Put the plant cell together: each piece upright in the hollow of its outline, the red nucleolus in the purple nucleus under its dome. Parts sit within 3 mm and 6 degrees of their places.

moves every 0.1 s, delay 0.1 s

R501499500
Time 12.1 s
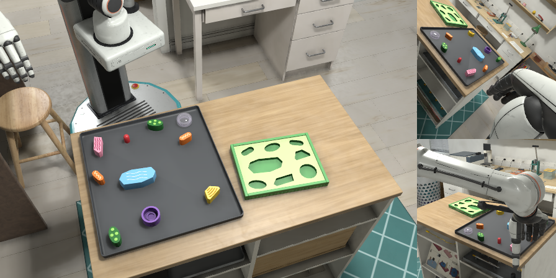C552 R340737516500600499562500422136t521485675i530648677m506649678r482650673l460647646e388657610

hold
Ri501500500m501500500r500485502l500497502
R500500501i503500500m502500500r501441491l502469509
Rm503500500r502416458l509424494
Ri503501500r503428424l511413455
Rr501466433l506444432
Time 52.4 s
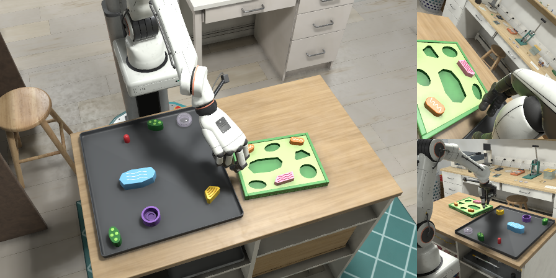C552 R512772439500600500572500430042t521535677i534598678m509597678r486557594l470556584e451665539

R465502460501492499500
R470502466500493500500
R478501475500495500500
R488501486
hold
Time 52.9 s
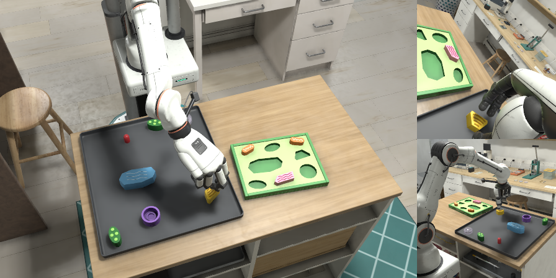C552 R498772424500600501579500439042t521535677i534598678m509597678r486557594l470556584e448670528

hold
hold
R500501498
R503506496500499500500
R508515492499499500500
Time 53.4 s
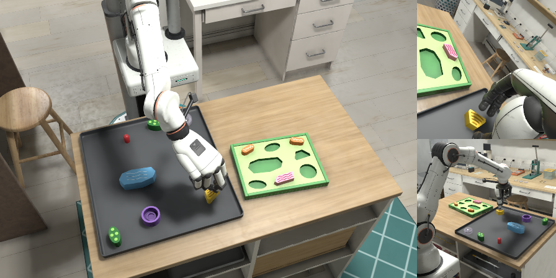C552 R498772424500600501579500439042t521535677i534598678m509597678r486557594l470556584e448670528

R510523491
R509525492499500500500
R507523493t500503500i499497500m499499500
R503519496t501506499i499495499m499497499r500500498l500500499
R501513497t500502500i500498500m500499500r500499500l500500501
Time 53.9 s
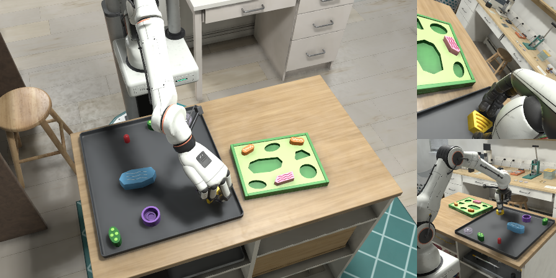C552 R502784421500600500580500439037t521537677i533596678m509596678r486557594l470556584e451675521

R500506498m500499500
Rr500500501l500500501
hold
Rt500505500i500494500m500495500
hold
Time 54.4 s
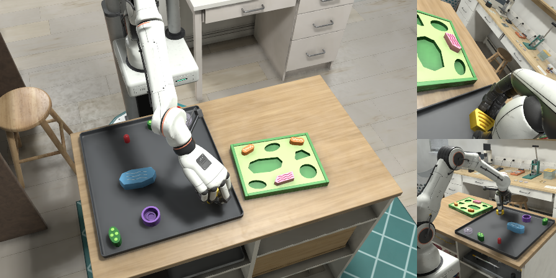C552 R502785421500600499579499439037t521537677i534596678m509596678r486557594l469556585e451676521

Rt500505500i500493500m500495500
Rt500499500i500498499m500495500
Rt500504499i499497499m500499499l501500499
Rt501508498i499496499m500498499r500501497l501500497
Rt501513497i499495499m500498498r500500496l501501496
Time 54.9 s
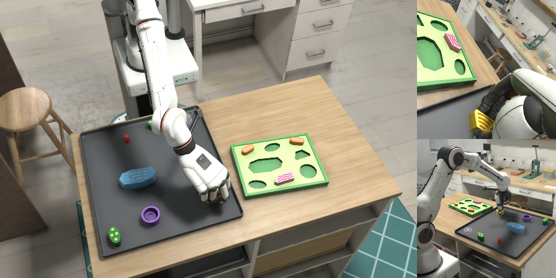C552 R502785421500600499579499439029t521540677i534590678m509590678r486557594l470556585e451676521

Rt501511497r500500496
Ri499494498m500495498r500500496l501501496
Rr500500496
Rr500500496l501501497
Rr500501496l500501497
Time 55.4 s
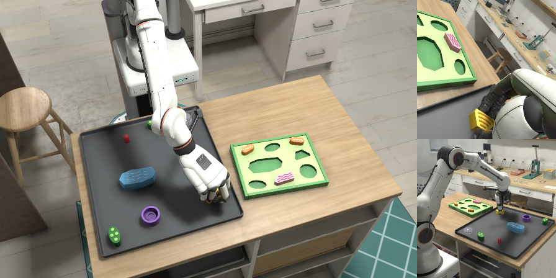C552 R502786421500600499579499439027t521541676i534590678m509591677r486557587l470557578e451676521

hold
Rr500501496l500501497
hold
R502502498r499501497l500501497
hold
